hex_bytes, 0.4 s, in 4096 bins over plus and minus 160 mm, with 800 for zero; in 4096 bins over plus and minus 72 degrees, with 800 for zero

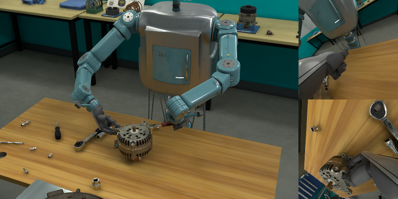R -144 828 1254, 87 -1 -49, 1 100 0, 7, tips 18 38 122, 22 67 126, 4 53 121. L 119 856 1229, 16 99 -2, 22 -5 -98, 0, tips 54 -100 78, 24 -43 56, 5 -40 53. Base. Camera 958, -1 48 87, 100 1 0

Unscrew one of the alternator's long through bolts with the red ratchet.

800800800800800800FED80080080080080080080080080069840679589A83A38DFFF800800800800800800800800800800800800
